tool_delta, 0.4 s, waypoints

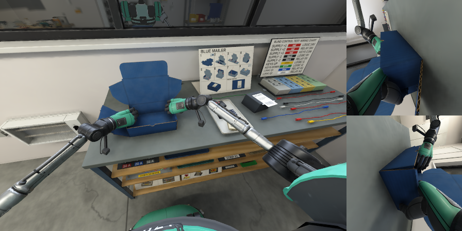R 3 464 489, -21 75 63, -97 -5 -25, 3, tips 17 41 122, 18 59 125, 4 60 124, -12 60 121, -28 61 109. L -227 452 430, -20 49 85, -97 -1 -22, 0, tips 17 -47 119, 22 -59 123, 4 -59 121, -12 -71 122, -28 -73 109. Base. Head -12 41. Camera 497, 1 71 70, 100 -2 0

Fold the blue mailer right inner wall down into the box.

R505500508499496500497t499511496i502495498m500498499r500497499l500499500 L508502505500499501500t503483490i499510496m500506498r500499500l500499500 B500500500
